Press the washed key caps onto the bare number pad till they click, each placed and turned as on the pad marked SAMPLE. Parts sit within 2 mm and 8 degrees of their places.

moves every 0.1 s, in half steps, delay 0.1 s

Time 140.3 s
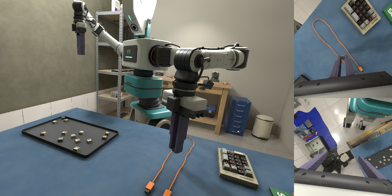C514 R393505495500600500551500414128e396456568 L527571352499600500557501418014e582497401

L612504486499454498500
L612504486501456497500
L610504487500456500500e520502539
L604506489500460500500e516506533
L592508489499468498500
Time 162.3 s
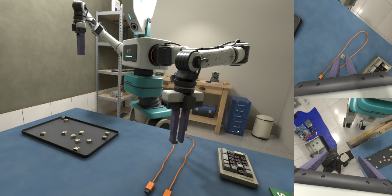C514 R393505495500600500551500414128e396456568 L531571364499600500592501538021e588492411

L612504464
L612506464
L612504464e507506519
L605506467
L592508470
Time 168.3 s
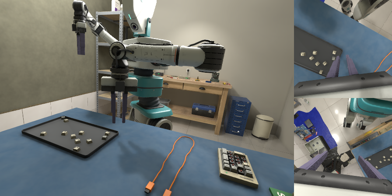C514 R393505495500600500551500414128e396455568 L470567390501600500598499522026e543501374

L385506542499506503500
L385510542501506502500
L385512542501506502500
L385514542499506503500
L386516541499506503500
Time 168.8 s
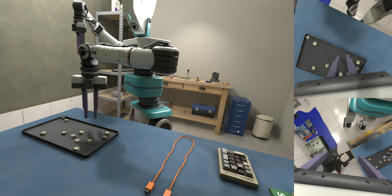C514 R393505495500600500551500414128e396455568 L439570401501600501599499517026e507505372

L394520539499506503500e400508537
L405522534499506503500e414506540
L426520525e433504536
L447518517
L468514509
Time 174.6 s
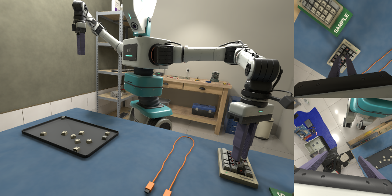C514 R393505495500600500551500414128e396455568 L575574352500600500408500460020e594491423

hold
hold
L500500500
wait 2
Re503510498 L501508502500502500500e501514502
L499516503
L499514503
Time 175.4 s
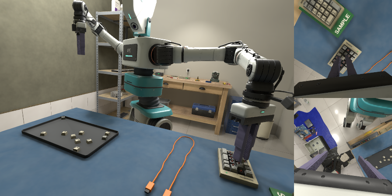C514 R393505495500600500551500414128e396456568 L576575351500600500408500461020e594492423

L500508500500500500510
L500504500500500500505
hold
hold
hold
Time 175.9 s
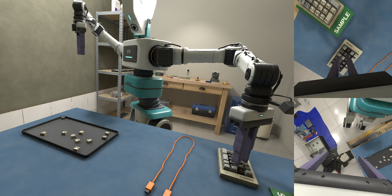C514 R393505495500600500551500414128e396456568 L575577352500600500408500461031e594493423

L500496500
L501492497500500500481
hold
L500498500
hold
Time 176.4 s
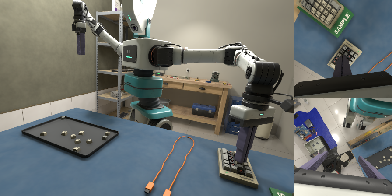C514 R393505495500600500551500414128e396456568 L576575351500600500408500461003e594493423

L500502500
L500506500
L500512500
L500514500
L500514500
L500516500
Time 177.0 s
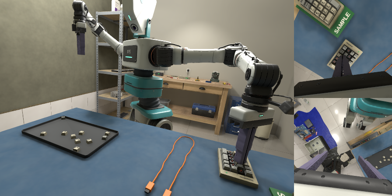C514 R393505495500600500551500414128e396456568 L576577352500600500408500461003e594493423

hold
hold
L500496500
L496480500501500502524
L479472508500498500500
L460476518500494500500
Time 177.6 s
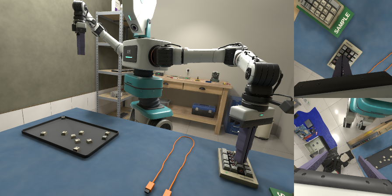C514 R393505495500600500551500414128e396456568 L575575351500600500408500461003e594493423

L433480526500490500500
L414484533500488500500
L400486540500488500500e495498489
L392486542501486502500
L390488543501486502500
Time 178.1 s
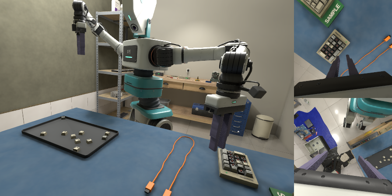C514 R393505495500600500551500414128e396456568 L556570359501600499412500453027e593490423

L390492543503486501500
L390494543501486502500
L390494543501486502500e474510443
L390496543501486502500e464518433
L392498542501484502500
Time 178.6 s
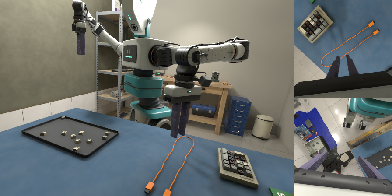C514 R393505495500600500551500414128e396456568 L526567371500600500419500442027e588490412

L390498543501484502500
L391498545503486501500
L390498543501486502500
L390500543500486500500
L390502543500484500500
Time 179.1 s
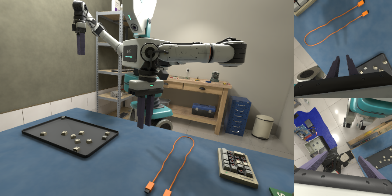C514 R393505495500600500551500414128e396456568 L496567383500600500427500431027e571495389

L390502543501484502500
L390502543501486502500
L390504543501486502500
L390504543499486503500e372518474
L390504543498486501500
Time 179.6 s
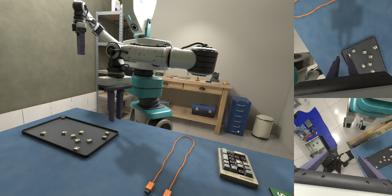C514 R393505495500600500551500414128e396456568 L466567395501600500438501422027e537504373

L390506543500486500500
L390508543501486502500
L392510542499486503500
L392512542499486503500
L390514543501486502500
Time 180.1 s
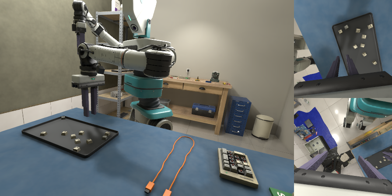C514 R393505495500600500551500414128e396456568 L436569407501600500449501414027e502508373

L392516542501486502500
L400518540499488503500
L411520535499490503500
L431520525499494503500
L450518518499496503500
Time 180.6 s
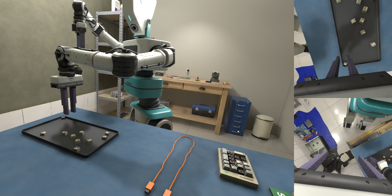C514 R393505495500600500551500414128e396456568 L408574418501600500460501409027e475511386

L470512509e480500517
L483508503e493496507
hold
hold
hold
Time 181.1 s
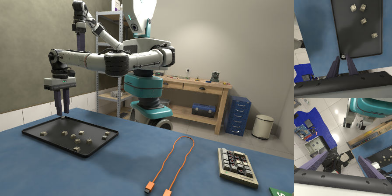C514 R393505495500600500551500414128e396456568 L400576421500600500461500408027e469511391

L500500500
hold
hold
L494500502505500511479
L488502503511500524500
L483502503516500537500
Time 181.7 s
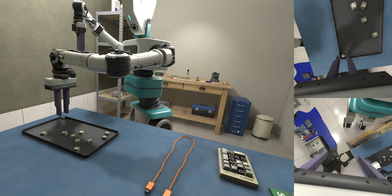C514 R392505495500600500551500414128e396456568 L399576421494600502461500408026e471511390

L479502504520500547500
L482500505518500543500
L486500504512500530500
L492504503508500516500
L497510499
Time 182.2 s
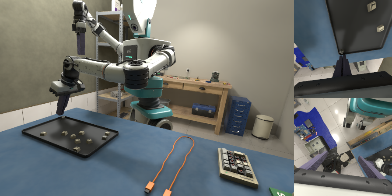C514 R393505495500600500551500414128e396456568 L395577422462591516461500408002e488519381

L500512500
L500510500
hold
hold
L503500498
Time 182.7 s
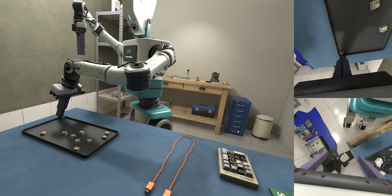C514 R393505495500600500551500414128e396456568 L395579422461590517461500408002e490520380

L505502497
L511502495
L517504494
L517502494
L513500494
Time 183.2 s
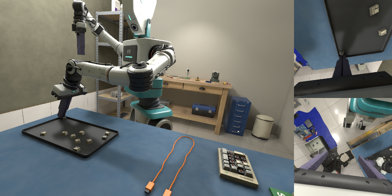C514 R393505495500600500551500414128e396456568 L398579421461590517461500408002e492521379

hold
L502498499
L500490500
L500482500500498500524
L500484500502492496500
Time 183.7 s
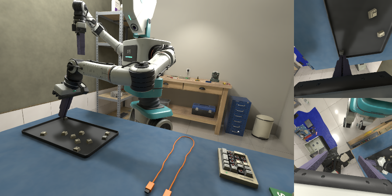C514 R393505495500600500551500414128e396456568 L399578420461590517461500408002e494520379

L502490499505486492500
L503496498509472487500
L505498497511456484500e482492505
L507500496515442479500
L506502494514432474500
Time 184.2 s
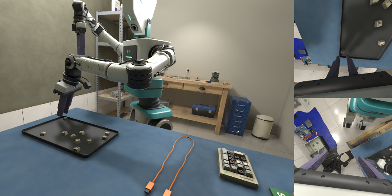C514 R393505495500600500551500414128e396456568 L400576420467593513488510401026e491518379

L507502496515424472500
L508500495513416473500
L510500494511412472500e466492517
L509500492507412474500e464488518
L507502493504416476500
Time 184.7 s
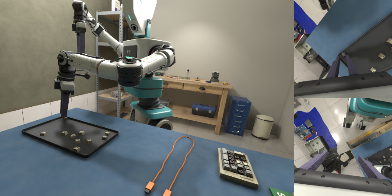C514 R393505495500600500551500414128e396456568 L402576418484599507563515424026e482518383

L508502495501422478500
L507500496498434482500
L505500497497446488500
L503500498497462492500
L502500499498478497500
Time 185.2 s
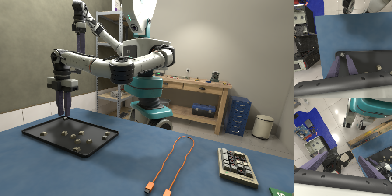C514 R393505495500600500551500414128e396456568 L404577417499600501597502476026e475517388

L501500497499490498500
hold
hold
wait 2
L503500508511506495480
L503502517524514489500
